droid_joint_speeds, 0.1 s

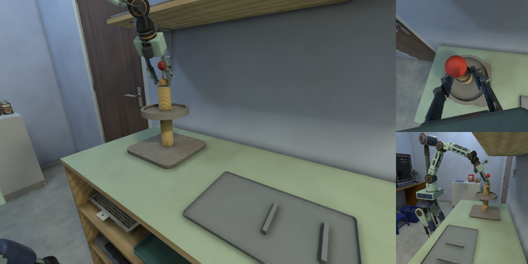R joints -1 20 -17 90 36 48 -58, 654 -38 1178, 50 23 -83, 42 -91 0, 52. Torso joints 394. Base. Camera 96 -642 1232, 75 56 -35, 59 -80 -1

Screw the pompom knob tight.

[0.46, 0.48, 0.26, -0.77, 0.12, 1.00, -1.02, 0.67, 0.000, 0.000, 0.000, 0.00]
